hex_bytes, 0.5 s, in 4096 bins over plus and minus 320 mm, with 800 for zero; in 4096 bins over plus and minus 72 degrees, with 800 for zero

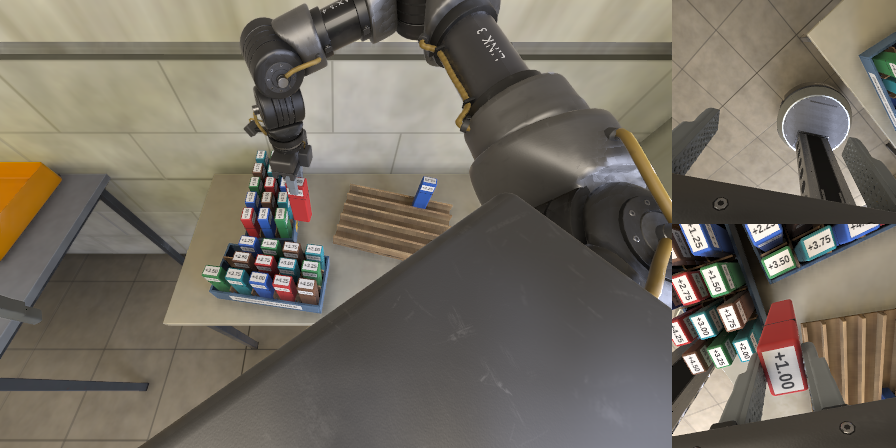R -96 476 421, 1 100 0, 20 0 98, 31. L -487 383 56, 0 100 0, 82 0 57, 110. Base. Head -35 57. Camera 1620, 0 84 54, 100 0 0

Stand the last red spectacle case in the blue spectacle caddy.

B186767807F77FF7BEC48800800800800800800000800800800800800
